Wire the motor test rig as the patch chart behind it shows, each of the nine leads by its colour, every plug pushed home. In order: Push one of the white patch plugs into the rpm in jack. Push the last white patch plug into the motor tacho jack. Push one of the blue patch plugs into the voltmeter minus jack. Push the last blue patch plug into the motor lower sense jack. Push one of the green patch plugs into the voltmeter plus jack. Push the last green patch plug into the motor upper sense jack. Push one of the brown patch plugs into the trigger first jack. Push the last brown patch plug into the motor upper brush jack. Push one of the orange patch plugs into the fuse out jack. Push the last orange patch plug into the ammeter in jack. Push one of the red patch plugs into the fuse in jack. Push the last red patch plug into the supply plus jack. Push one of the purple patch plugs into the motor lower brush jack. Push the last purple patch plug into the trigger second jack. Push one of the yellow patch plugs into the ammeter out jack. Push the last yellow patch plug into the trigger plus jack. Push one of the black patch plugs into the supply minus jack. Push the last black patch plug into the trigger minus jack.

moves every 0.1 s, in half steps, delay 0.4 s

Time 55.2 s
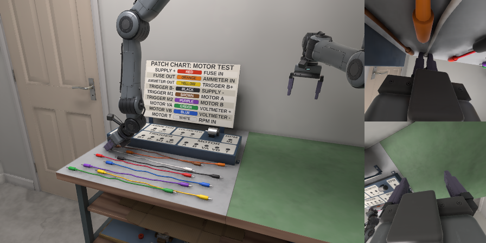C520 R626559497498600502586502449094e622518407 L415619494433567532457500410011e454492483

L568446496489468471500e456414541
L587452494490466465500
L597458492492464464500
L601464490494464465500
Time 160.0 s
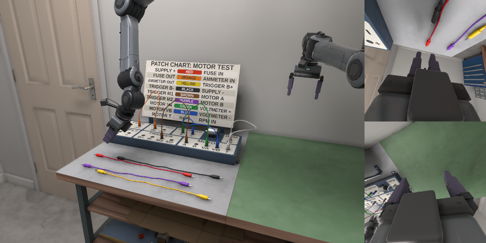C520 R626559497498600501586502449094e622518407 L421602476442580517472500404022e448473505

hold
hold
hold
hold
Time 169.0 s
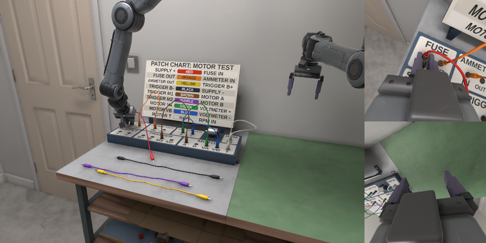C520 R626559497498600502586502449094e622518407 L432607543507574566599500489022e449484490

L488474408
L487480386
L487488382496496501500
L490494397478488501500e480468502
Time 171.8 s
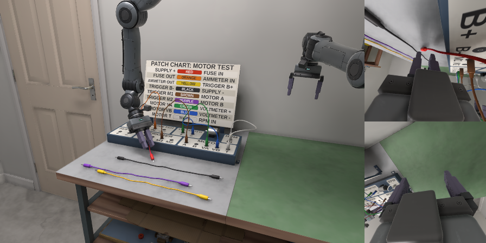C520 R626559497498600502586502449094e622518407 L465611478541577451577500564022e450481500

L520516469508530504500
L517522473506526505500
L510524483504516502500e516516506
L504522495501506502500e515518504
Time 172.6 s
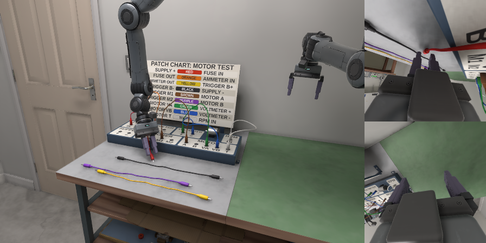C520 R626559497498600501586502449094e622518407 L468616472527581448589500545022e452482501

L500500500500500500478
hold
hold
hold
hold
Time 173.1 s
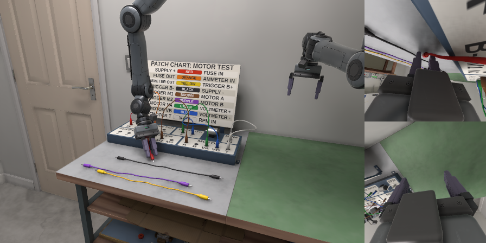C520 R626559497498600502586502449094e622518407 L468618472527581448589500545022e454485501

hold
hold
hold
L498480501
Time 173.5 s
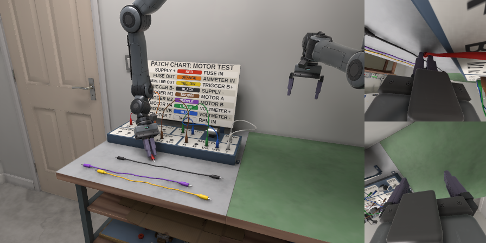C520 R626559497498600502586502449094e622518407 L468618472526581448589500545011e454485501

L494458502504502502500
L477438512516508508500
L465426520529514513500
L453428531539520517500
L443436538543522516500
L437450543546522513500
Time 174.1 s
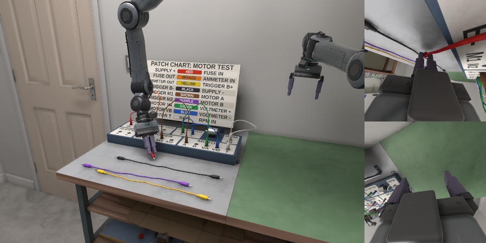C520 R626559497498600502586502449094e622518407 L468613472525582449590500544011e450480502

L430462547549524514500
L431476552550524511500
L430484557549524510500
L429494563550524508500
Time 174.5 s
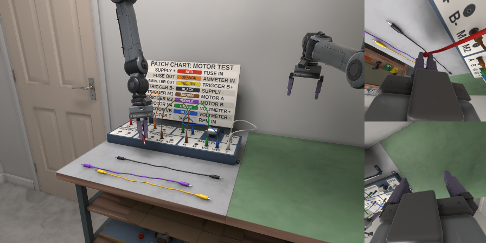C520 R626559497498600502586502449094e622518407 L458598478509595471595501531011e441457507

L430502567551524506500
L435512571551524503500
L440522577550524501500
L454532577544522500500
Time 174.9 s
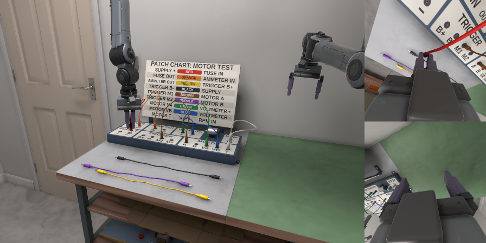C520 R626559497498600502586502449094e622518407 L443591490498600507599502514011e440449508

L471540573536518499500
L486538556519510499500
L496530535e517538490
L500518520e511520502
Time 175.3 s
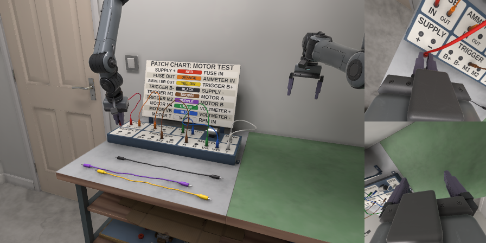C520 R626559497498600502586502449094e622518407 L428593506499590543600502497011e438460498

L502508506500500500500
hold
hold
L500506500502500499500
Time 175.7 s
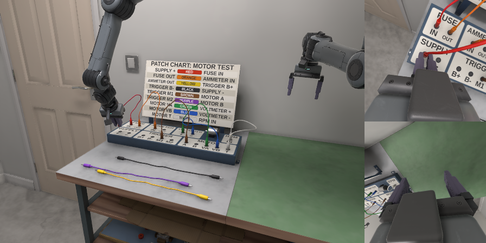C520 R626559497498600502586502449094e622518407 L423600518504582557599503489011e441473489

L500512497
L500512497500500497500
L500510500
L500510500
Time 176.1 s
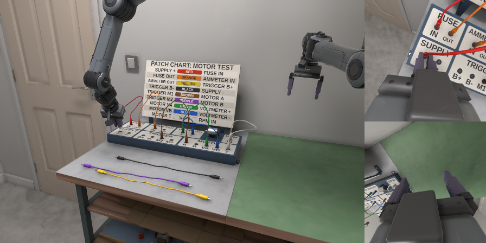C520 R626559497498600502586502449094e622518407 L423601519504582558599503489011e442474489

L502510499
hold
hold
hold
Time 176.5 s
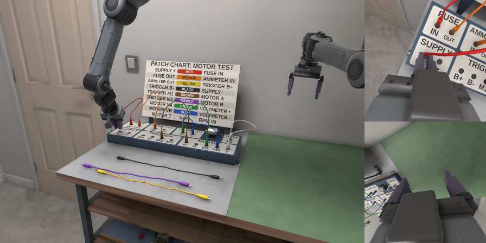C520 R626559497498600502586502449094e622518407 L423603519505581558599502489011e443477487

L502512496497500500500
L504520495496500501500
L506524491
L506528488494500499500
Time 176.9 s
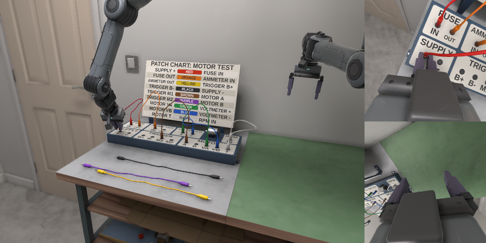C520 R626559497498600502586502449094e622518407 L423604519505581559599502489011e444478486

L508526487
L508526487
L508526487491498501500
hold
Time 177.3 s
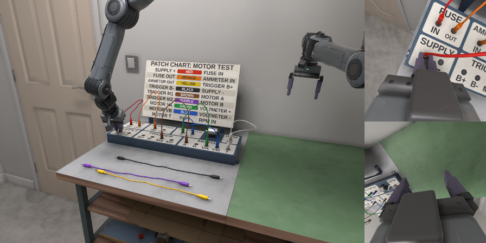C520 R626559497498600502586502449094e622518407 L424607519505581558599502489011e445480485

hold
L504512492496500501500
L499500498498500501500
L498496501
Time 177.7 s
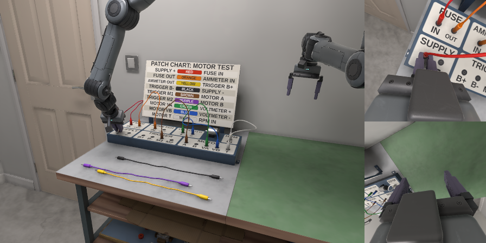C520 R626559497498600502586502449094e622518407 L424607519505581559599502489011e446481484

hold
hold
hold
L500500500
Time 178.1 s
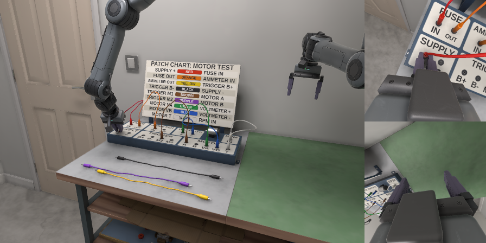C520 R626559497498600502586502449094e622518407 L424607519505581559599502489011e445481484

hold
hold
hold
L500500500500500500510
hold
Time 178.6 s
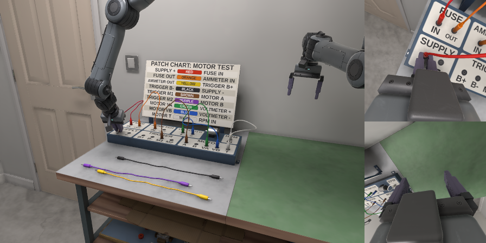C520 R626559497498600502586502449094e622518407 L424607519505581558599502489011e445480485

hold
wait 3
L499500498
L498494487
L495484469
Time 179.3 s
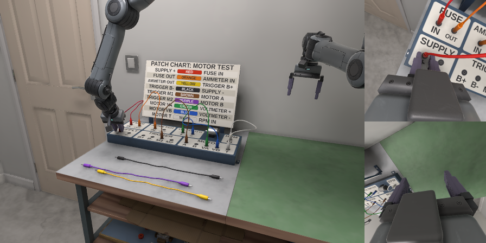C520 R626559497498600502586502449094e622518407 L424607519505581558599502489021e445480485

L493476441493492500500
L497472416480480500500
L503470407470472499500
L510472404467468499500
L519476403463466497500
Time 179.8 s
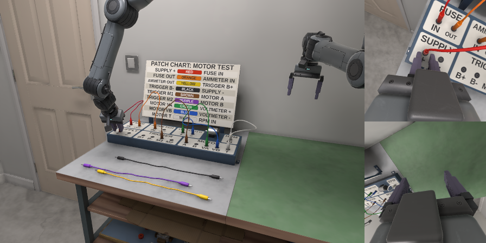C520 R626559497498600502586502449094e622518407 L423605516505581558599502489021e444479484

L527480407463466492500
L533484415464466491500
L540488415463464490500
L548492419464464487500
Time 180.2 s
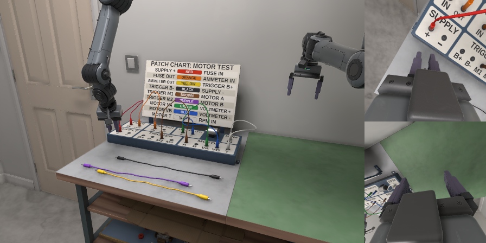C520 R626559497498600502586502449094e622518407 L423599496495591541600502508021e438465491

L556494423466466483500
L563496426467466482500
L567498428469464480500
L573500433469464478500e503516498
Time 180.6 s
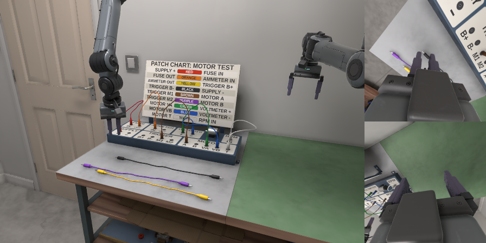C520 R626559497498600502586502449094e622518407 L431595476494599513594501534021e437457497

L577504433470466475500
L582508436474466474500
L585510437476466473500
L590514441476466470500
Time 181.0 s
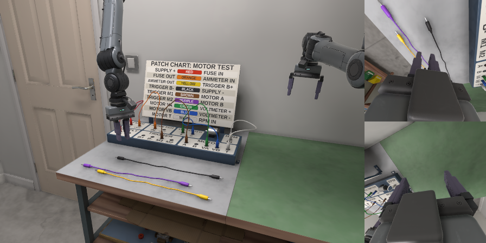C520 R626559497498600502586502449094e622518407 L444594459508599488581501558021e437456498

L593518444479466471500
L593524448482468468500
L594530453484468467500
L584538462487470472500e524564414
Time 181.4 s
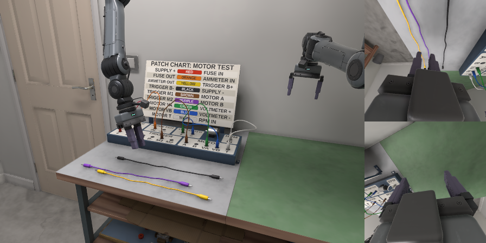C520 R626559497498600502586502449094e622518407 L463595445532591474563500577021e438462494

L568542471491476477500e529558410
L542540480494486485500e530546432
L521536492e525534460
L507522500
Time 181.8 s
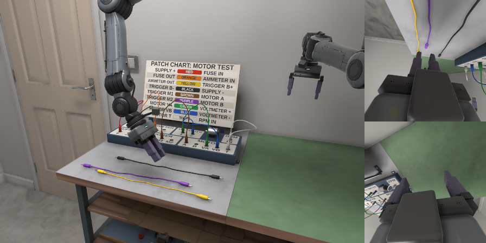C520 R626559497498600501586502449094e622518407 L483601434559576473541500591021e441475480

L503508500501500502500
hold
hold
L529520492500514500500e516518501
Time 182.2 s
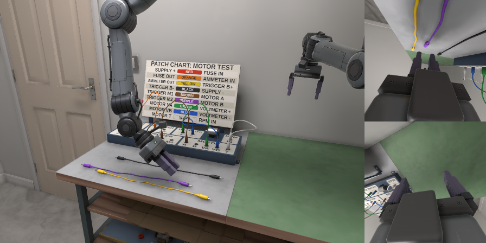C520 R626559497498600501586502449094e622518407 L494609429571567477530500595021e447486465

L552536483500526500500e531536502
L546534489500520500500e532534500
L514526495500508500500e522522497
L497516500
